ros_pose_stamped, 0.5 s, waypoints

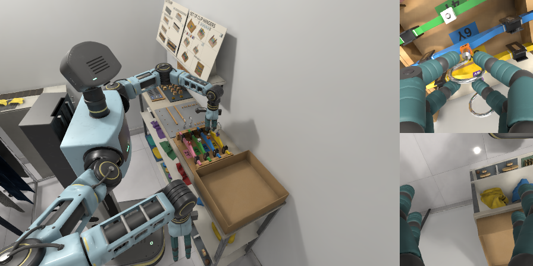R 290 -376 214, 0 0 -100, 0 100 0, 112, tips 19 -66 131, 19 66 131, -19 66 131, -19 -66 131. L 534 175 165, 0 0 -100, 16 99 0, 14, tips 19 15 131, 19 -15 131, -19 -15 131, -19 15 131. Base. Camera 260 -618 874, 20 71 -67, 98 -20 7
right_pose: {position: {x: 0.2902, y: -0.3756, z: 0.2143}, orientation: {x: 0.001, y: -1.000, z: -0.001, w: 0.001}}
right_gripper: {position: 0.1117}
right_thumb: {thumb_x: 0.0186, thumb_y: -0.0658, thumb_z: 0.1312}
right_index: {index_x: 0.0186, index_y: 0.0657, index_z: 0.1312}
right_middle: {middle_x: -0.0186, middle_y: 0.0657, middle_z: 0.1312}
right_ring: {ring_x: -0.0186, ring_y: -0.0657, ring_z: 0.1312}
left_pose: {position: {x: 0.5340, y: 0.1747, z: 0.1651}, orientation: {x: -0.079, y: -0.997, z: -0.002, w: 0.002}}
left_gripper: {position: 0.0137}
left_thumb: {thumb_x: 0.0188, thumb_y: 0.0149, thumb_z: 0.1307}
left_index: {index_x: 0.0186, index_y: -0.0151, index_z: 0.1312}
left_middle: {middle_x: -0.0186, middle_y: -0.0148, middle_z: 0.1309}
left_ring: {ring_x: -0.0186, ring_y: 0.0147, ring_z: 0.1308}
base: {forward: 0.0000, left: 0.0000, turn_left: 0.000}

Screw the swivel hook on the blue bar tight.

right_pose: {position: {x: 0.2902, y: -0.3757, z: 0.2143}, orientation: {x: 0.001, y: -1.000, z: 0.000, w: 0.001}}
left_pose: {position: {x: 0.5338, y: 0.1748, z: 0.1612}, orientation: {x: -0.334, y: -0.942, z: -0.001, w: 0.000}}
left_gripper: {position: 0.0141}
left_thumb: {thumb_x: 0.0188, thumb_y: 0.0151, thumb_z: 0.1306}
left_index: {index_x: 0.0186, index_y: -0.0149, index_z: 0.1310}
left_middle: {middle_x: -0.0186, middle_y: -0.0151, middle_z: 0.1310}
left_ring: {ring_x: -0.0186, ring_y: 0.0144, ring_z: 0.1306}
base: {forward: -0.0001, left: 0.0002, turn_left: 0.000}
